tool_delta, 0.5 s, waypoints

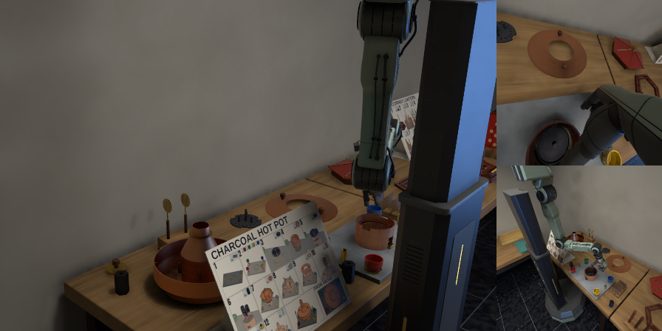R 435 737 1726, 2 91 -42, -5 42 91, 80, tips 19 -12 148, 20 120 150, 8 52 91, -13 49 80. Base. Camera 872, 1 34 94, 100 -2 0

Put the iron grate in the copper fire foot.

R540513500496496491485t500512501i499490500m500500499r500500499 B500500500
